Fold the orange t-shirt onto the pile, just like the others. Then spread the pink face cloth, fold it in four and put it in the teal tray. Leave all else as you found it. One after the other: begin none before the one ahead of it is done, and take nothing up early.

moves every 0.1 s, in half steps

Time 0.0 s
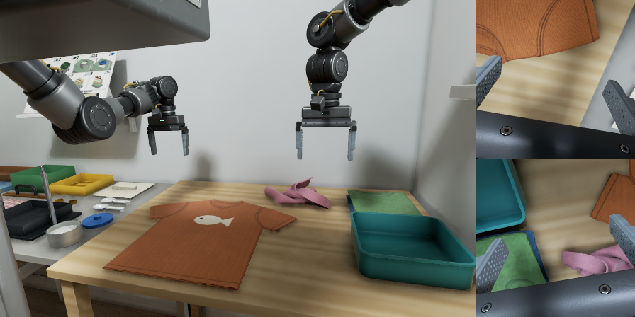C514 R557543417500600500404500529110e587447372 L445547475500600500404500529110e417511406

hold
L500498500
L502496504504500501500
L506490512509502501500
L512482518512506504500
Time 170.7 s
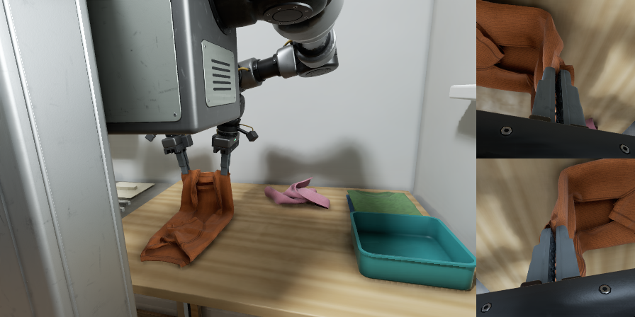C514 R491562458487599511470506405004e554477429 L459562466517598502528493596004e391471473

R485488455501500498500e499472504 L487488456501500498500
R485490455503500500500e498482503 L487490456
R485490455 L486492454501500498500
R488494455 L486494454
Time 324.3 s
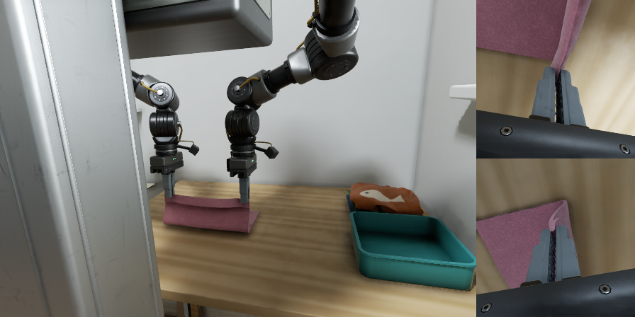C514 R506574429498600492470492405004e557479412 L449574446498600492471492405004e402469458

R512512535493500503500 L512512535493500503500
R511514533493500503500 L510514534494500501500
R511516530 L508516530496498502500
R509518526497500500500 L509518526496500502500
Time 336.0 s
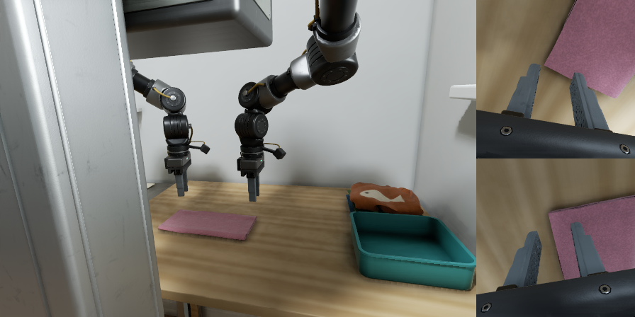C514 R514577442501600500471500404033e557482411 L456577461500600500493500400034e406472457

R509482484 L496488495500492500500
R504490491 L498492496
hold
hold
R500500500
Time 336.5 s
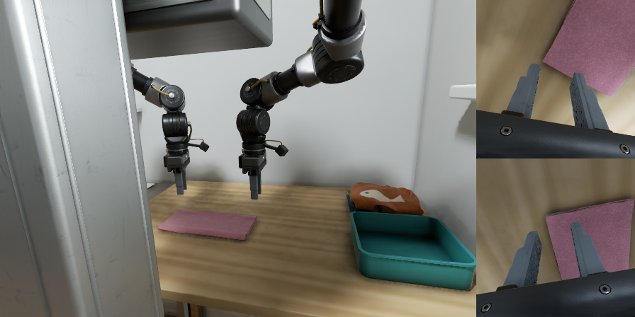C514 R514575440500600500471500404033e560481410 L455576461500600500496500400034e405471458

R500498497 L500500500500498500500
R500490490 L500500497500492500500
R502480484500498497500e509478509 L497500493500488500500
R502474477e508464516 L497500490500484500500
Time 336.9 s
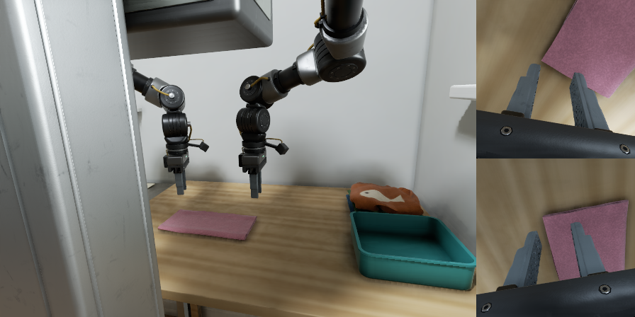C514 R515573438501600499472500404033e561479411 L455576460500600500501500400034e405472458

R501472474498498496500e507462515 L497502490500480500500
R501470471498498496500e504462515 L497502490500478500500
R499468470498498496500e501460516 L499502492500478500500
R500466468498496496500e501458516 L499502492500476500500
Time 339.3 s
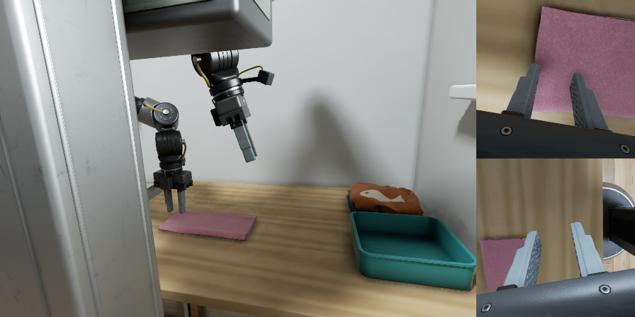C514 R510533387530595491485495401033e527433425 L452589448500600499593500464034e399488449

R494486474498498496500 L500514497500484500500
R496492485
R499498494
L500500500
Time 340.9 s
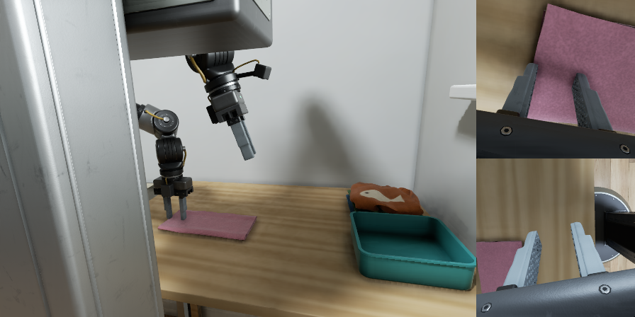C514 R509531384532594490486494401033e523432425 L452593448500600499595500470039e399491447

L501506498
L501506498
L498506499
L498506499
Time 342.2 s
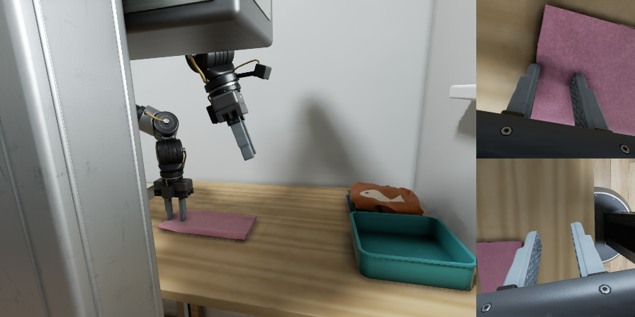C514 R509531384532594490486494401033e523432425 L452594448501600500596499470034e399492447

L498506499500500503496
hold
L498506499500500500495
hold
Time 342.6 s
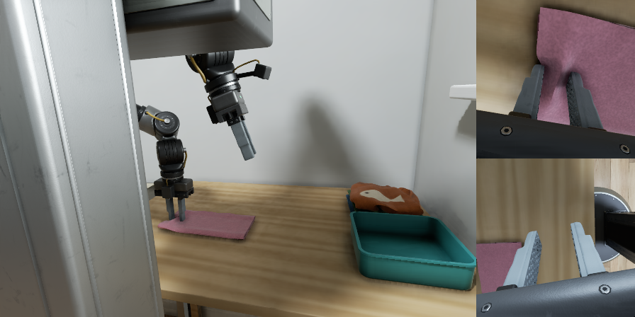C514 R509531384532594490486494401033e523432425 L452594448500600500596500470026e400492447

L497506500500500500496
hold
L497506498499500502495
hold
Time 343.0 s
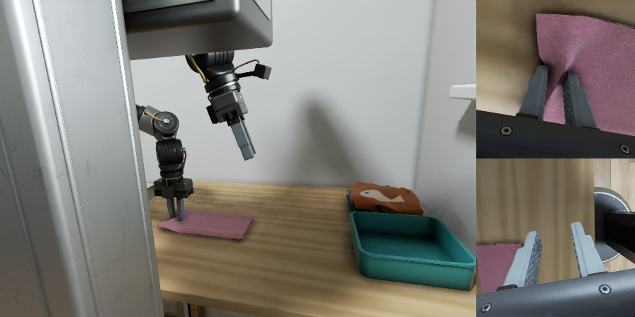C514 R509531384532594490486494401033e523432425 L452594448500600500596500471018e400492447

L498506499500500500496
hold
L496506499499500502495
hold
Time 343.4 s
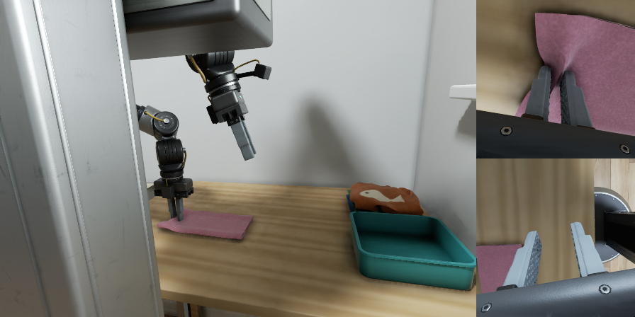C514 R509531384532594490486494401033e523432425 L452594448500600500596500471012e400492447

L497508500500500500496
hold
R499500502
L497506500
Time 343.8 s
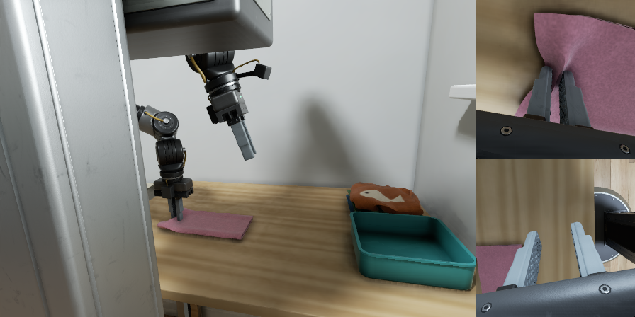C514 R509531384532594490486494401033e523432425 L452594448501600500596499471010e399492447

hold
hold
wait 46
L498508499500500503495
L498506499500500503495
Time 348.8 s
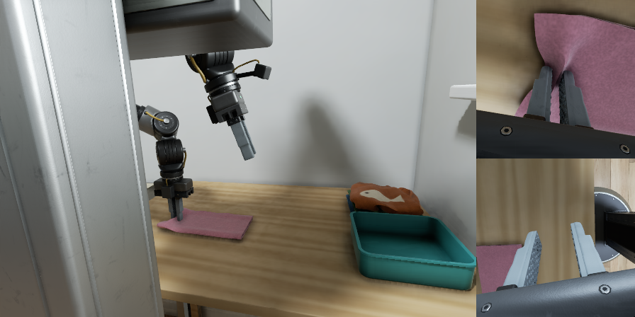C514 R509531384532594490486494401033e524432425 L452594448500600500596500471010e400492447

L497506500500500500495
hold
hold
hold
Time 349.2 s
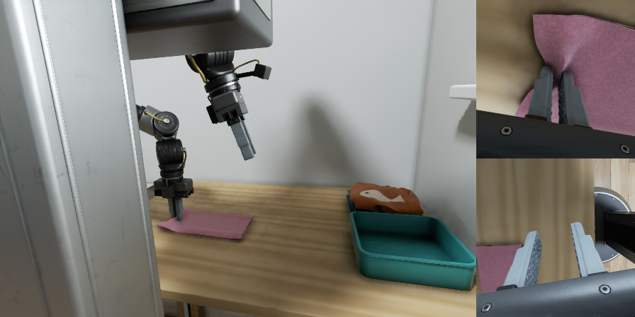C514 R509531384532594490486494401033e524432425 L452594448500600500596499471008e400492447

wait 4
L500498497
L504488498500502503500
L507480497
L511476495500502500500
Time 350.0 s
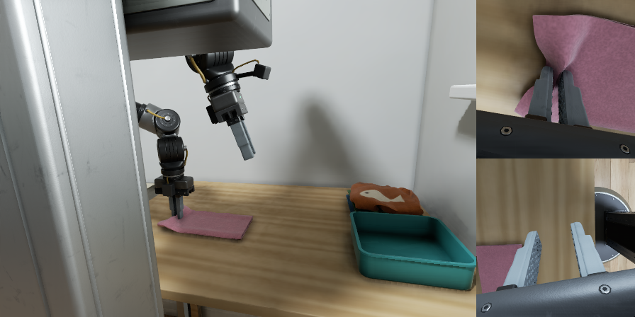C514 R509531384532594490486494401033e524432425 L453592448499600500595501470008e400491447

L513474495500502500500
L515472496
L518472496500502500500
L517474493
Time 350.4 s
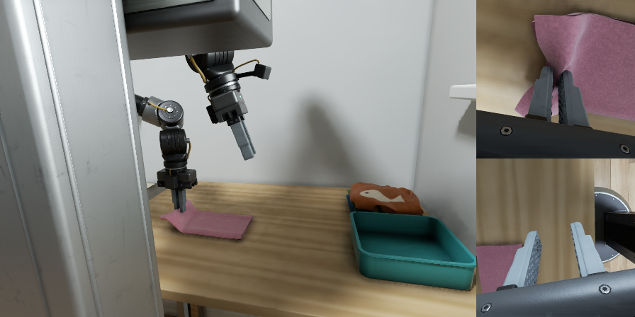C514 R509531384532594490486494401033e524432425 L456586447500600500595500469008e402489449

L520474492
L523474492
L527474490
L530474489
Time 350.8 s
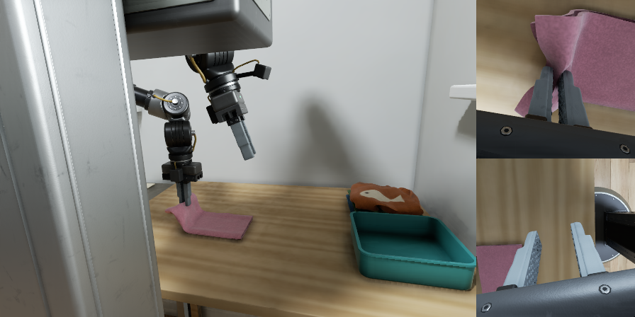C514 R509531384532594490486494401033e524432425 L461580445500600500595500469008e406487450

L531476490
L534480490e539482508
L535482488e545472512
L536482487500502500500e548470512
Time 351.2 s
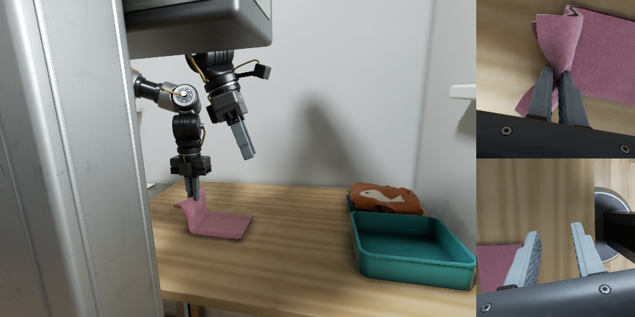C514 R509531384532594490486494401033e523432425 L468575442500600500595500469008e414483452

L538486485e546476508
L536492487e543486501
L535498488
L536504487
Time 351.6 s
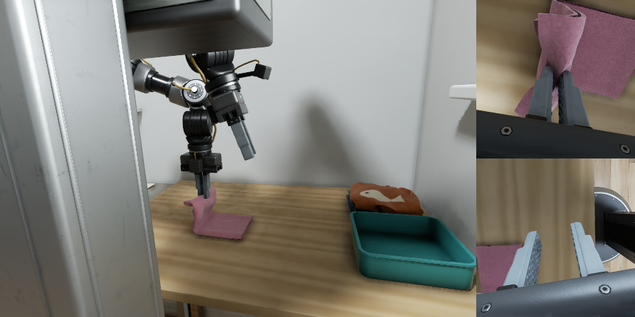C514 R509531384532594490486494401033e523432425 L477574440500600500595500468008e423480453

L536508487
L535510488
L531512490
L527512490
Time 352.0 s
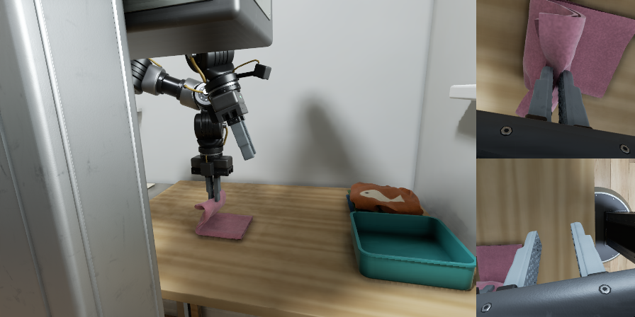C514 R509531384532594490486494401033e523432425 L484576437499600500595501468008e431482450

L524514490
L523516492
L523518492
L519520494
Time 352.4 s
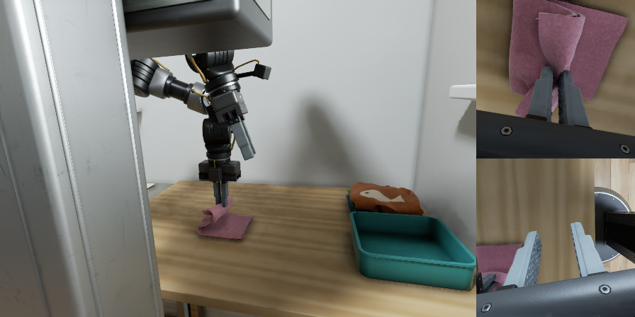C514 R509531384532594490486494401033e523432425 L489579435499600500595500468008e436484447

L516518494
L513516495
L508510496
hold
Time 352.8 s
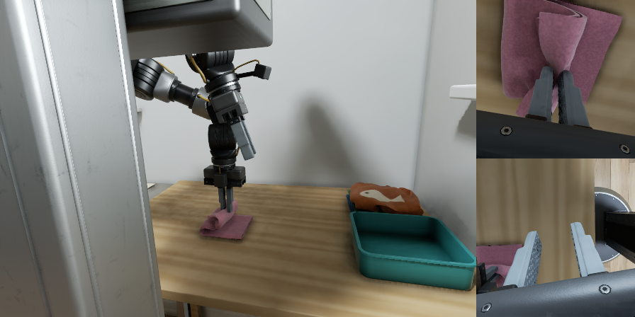C514 R509531384532594490486494401033e523432425 L492583434500600500595500468008e439486444

hold
L503504500
L506508499
L506510499
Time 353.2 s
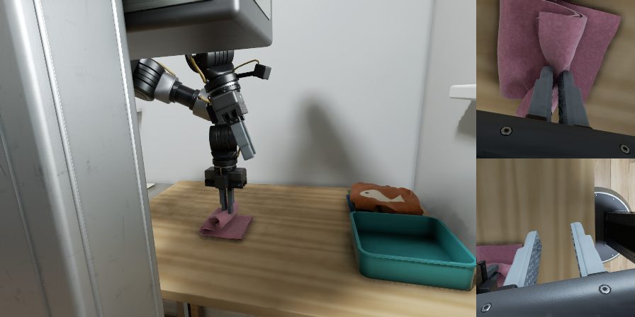C514 R509531384532594490486494401033e523432425 L493584434500600500595500468008e440486444

L507510497
L508510499
L508510499500500500500
L507512497
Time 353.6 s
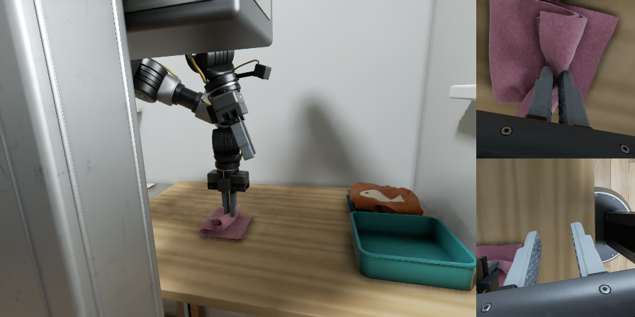C514 R509531384532594490486494401033e523432425 L495586434500600500595500468008e442488442

L507512497
L507508497
L506506499500500500513
L506504499
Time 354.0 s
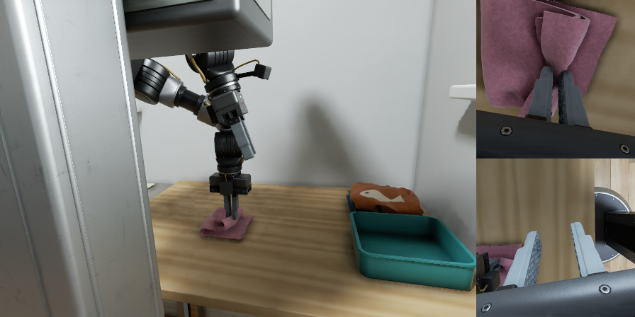C514 R509531384532594490486494401033e523432425 L496588433499600500595500469009e444489441

L504500498500500500525
L503498500
L502498501500500500511
L500496500
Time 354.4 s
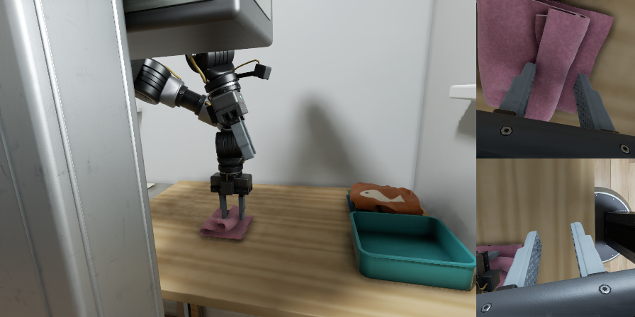C514 R509531384532594490486494401033e523432425 L497588433499600500595501469042e444489440

L500496500500500500509
L502498501
L503498500500500500510
hold
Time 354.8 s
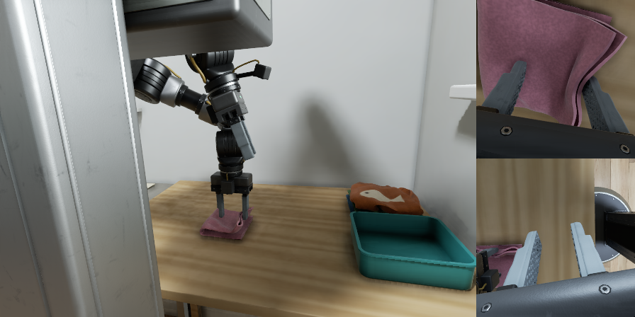C514 R509531384532594490486494401033e523432425 L497588433499600500595501469061e445488440

L501498498501500498509
L501498498
L501496498500500500509
hold
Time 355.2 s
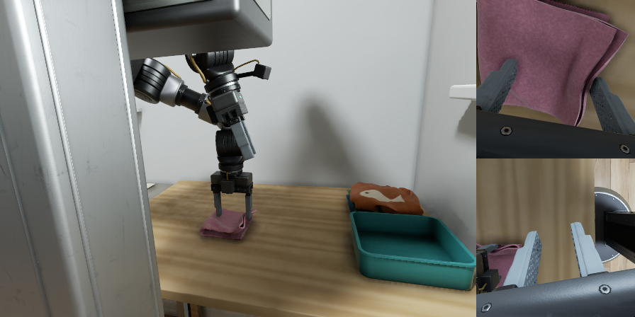C514 R509531384532594490486494401033e523432425 L497587433500600500595500469079e444488441

L503498500
hold
hold
hold
L503494500
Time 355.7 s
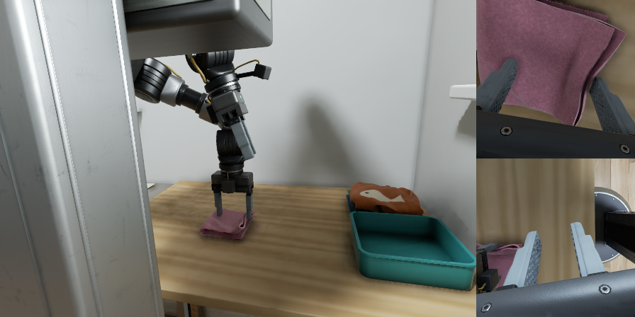C514 R509531384532594490486494401033e523432425 L497587433500600500595500469079e445488441

L507490497
L508488496
L507488497
L504488498
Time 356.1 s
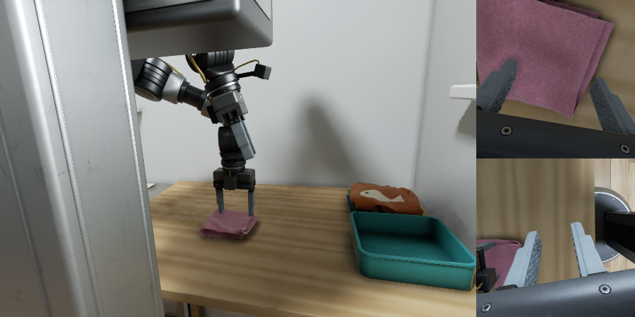C514 R509531384532594490486494401033e523432425 L499584432500600500595500469079e446487441

L501488498500500500495
L499486502
L499484502500500500491
L499486502
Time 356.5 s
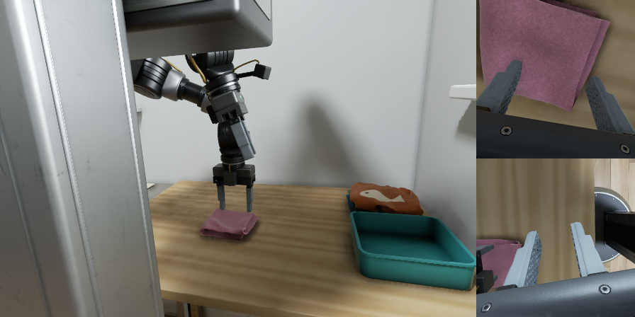C514 R509531384532594490486494401033e523432425 L499581432500600500595500469070e445485442

L497490500500500500470
L494492501
L492496501
L493498503
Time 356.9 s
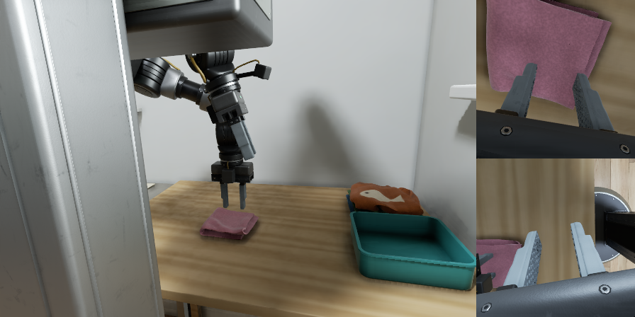C514 R509531384532594490486494401033e523432425 L498580433500600500595500469040e444484443

hold
hold
L500500497
hold
L498500499
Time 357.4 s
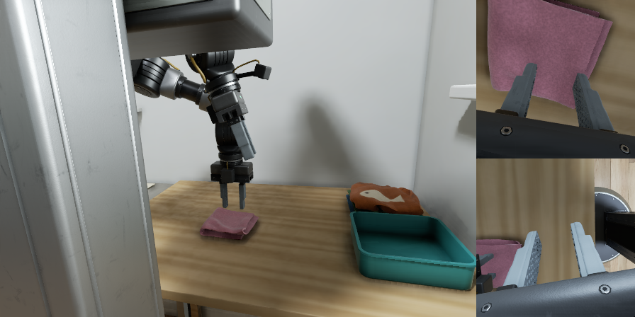C514 R509531384532594490486494401033e523432425 L498579433500600500595500469040e444484443

L490500503500498497500
L482500504498498496500
L475502507497500493500
L475502507497500490503
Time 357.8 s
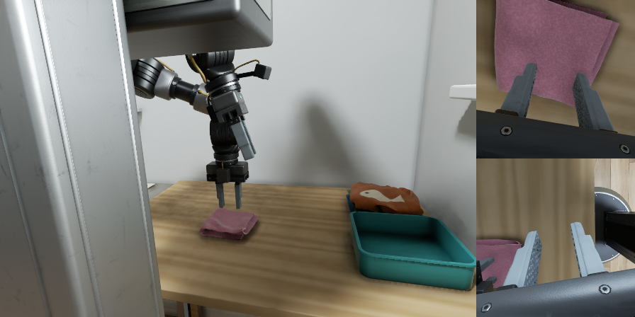C514 R509531384532594490486494401033e523432425 L494580434503600499595497469040e438485446

L473504508497500490500
L473504508497500490505
L474506509497500490500
L474508509497500490500
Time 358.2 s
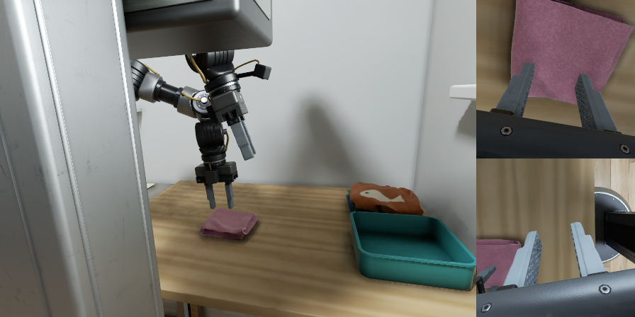C514 R509531384532594490486494401033e524432425 L488581435510599497595489469045e427486448

L475510507497500490500
L475514507496500492500
L478518507497500493500
L481518506497500493500
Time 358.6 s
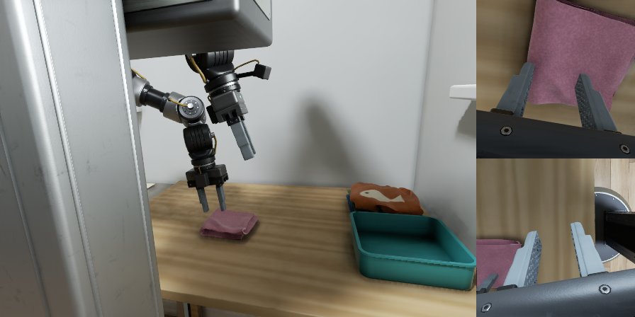C514 R509531384532594490486494401033e524432425 L483584437516599495594483470045e417488449

L485518504499500494500
L485516504499500494500
hold
L497502500
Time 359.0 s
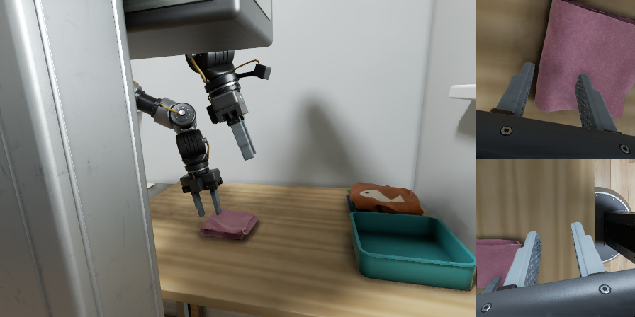C514 R509531384532594490486494401033e523432425 L480587438520598493593479470045e412490448

hold
hold
L500502500
L500508500
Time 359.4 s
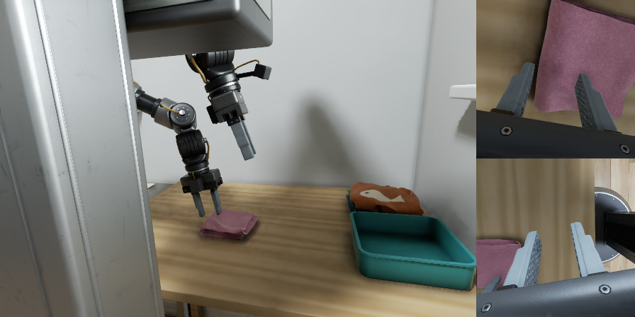C514 R509531384532594490486494401033e523432425 L480587438520598494593479470045e412490448

L500512500
L500510500
L500510500
L500512500
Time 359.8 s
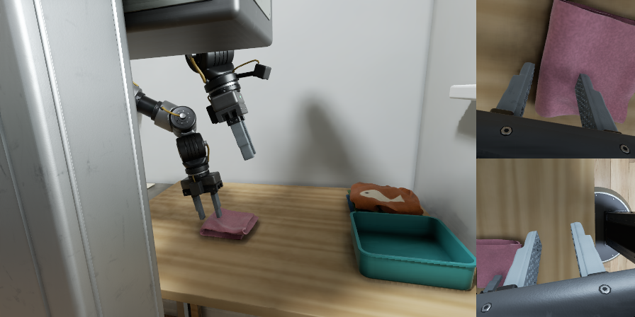C514 R509531384532594490486494401033e523432425 L480590438520598493593479470045e413491447

L500512500
L500510500
L500510500
L500512500
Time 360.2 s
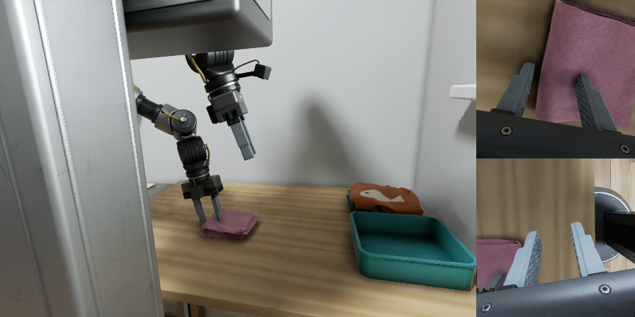C514 R509531384532594490486494401033e523432425 L480592438520598494593479470045e413492447

L500512500
L500510500
hold
hold
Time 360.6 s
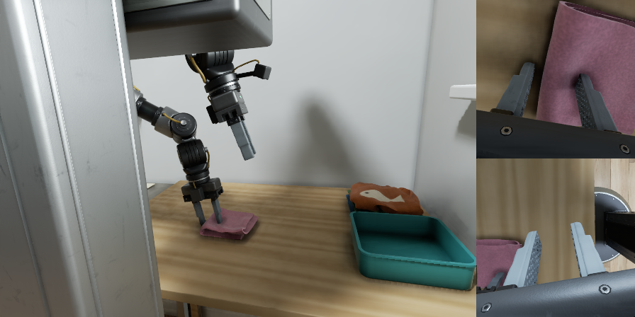C514 R509531384532594490486494401033e523432425 L480594438520598493593479470045e413493446

hold
L500502500503502500496
hold
L500502500501500498495
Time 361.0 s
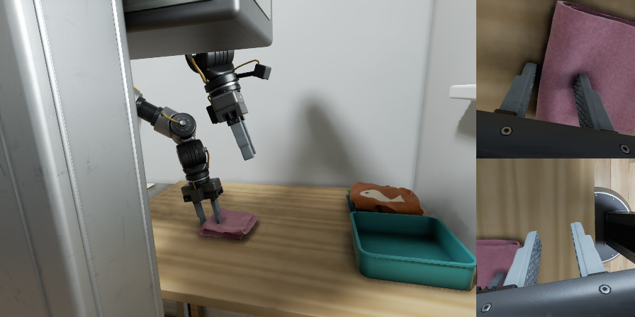C514 R509531384532594490486494401033e523432425 L480594438521598494593479469040e413493446

L499502502500500497495
L499502502498500496500
L497502500498500496495
L497502500499500494500
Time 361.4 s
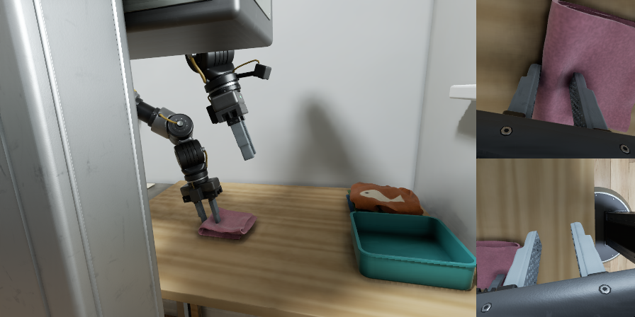C514 R509531384532594490486494401033e523432425 L480594438524597493592475469032e411494446

L497504500497500493495
L497504500497500493500
L497502500497500490495
L497502500496500488500
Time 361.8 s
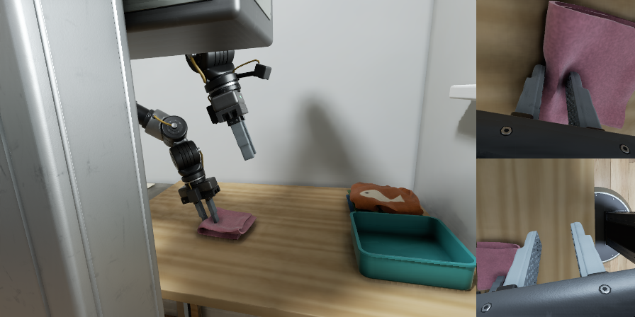C514 R509531384532594490486494401033e523432425 L480594438531595491590468470024e407494445

L497504500496500488495
L497502500495500489500
L497502500497500490497e484500498
hold
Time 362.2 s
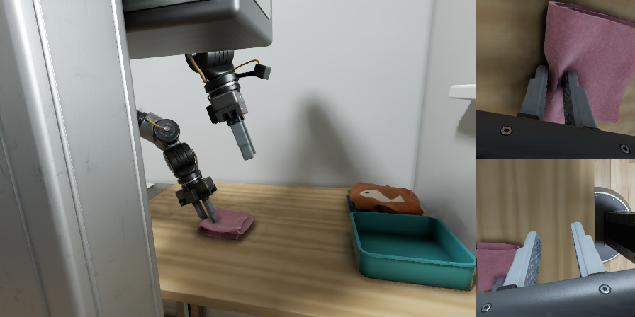C514 R509531384532594490486494401033e523432425 L480594438539592489587460471018e402495445

hold
L500504500500500500500
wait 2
L500500500
hold
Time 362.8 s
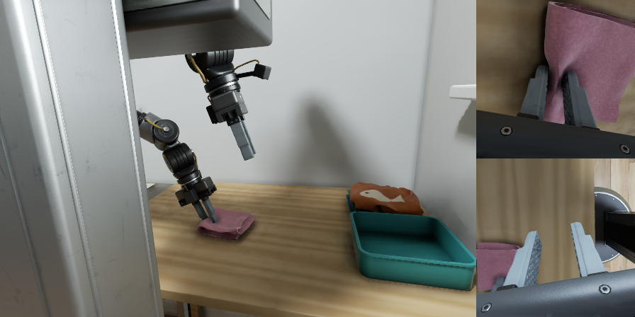C514 R509531384532594490486494401033e523432425 L480594438539591488586459471017e402495445

hold
hold
hold
L500502500500500500495
hold
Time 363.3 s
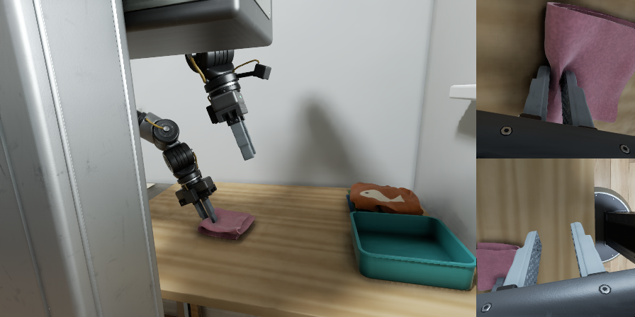C514 R509531384532594490486494401033e523432425 L480594438539591488586459471014e402495445

L500502500500500500495
hold
L497504500
L497504500502500501497
L497504500500500503497
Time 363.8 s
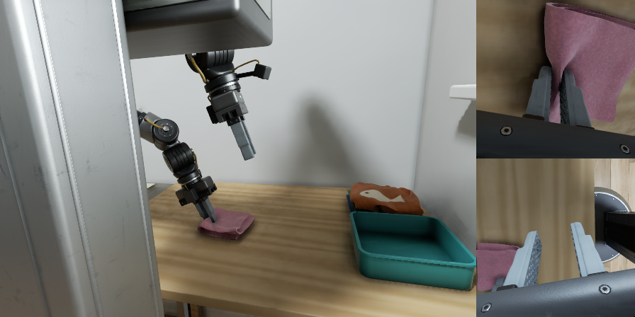C514 R509531384532594490486494401033e523432425 L480593438539591489586459470011e401495445

L497504500499500502497
hold
hold
L497504500502500501497
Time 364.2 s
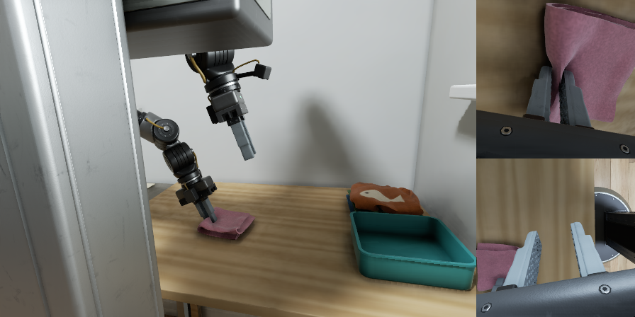C514 R509531384532594490486494401033e523432425 L481593438540591488586459471010e402494445

hold
hold
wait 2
L500490500499500502500
L501476498
